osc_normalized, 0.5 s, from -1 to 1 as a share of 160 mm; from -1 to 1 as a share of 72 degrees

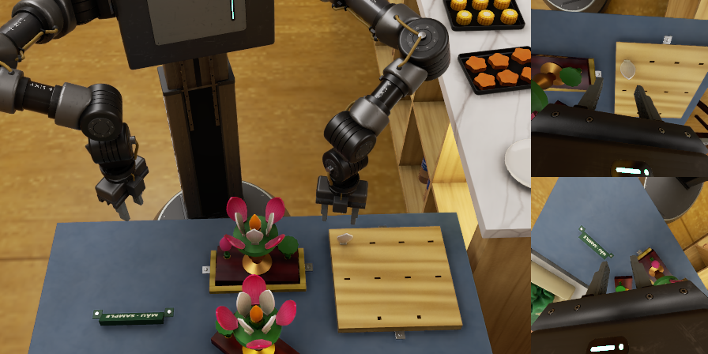R 452 -232 264, 0 1 -100, -72 69 1, 38. L 513 229 141, 0 1 -100, 41 91 1, 56. Base. Camera 1326 -138 1382, -61 14 -78, 25 97 -2

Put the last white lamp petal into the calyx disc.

[0.000, 0.000, 0.000, 0.000, 0.000, 0.000, 0.31, 0.002, 0.113, -0.520, -0.004, 0.002, 0.119, -0.01, 0.000, 0.000, 0.000]
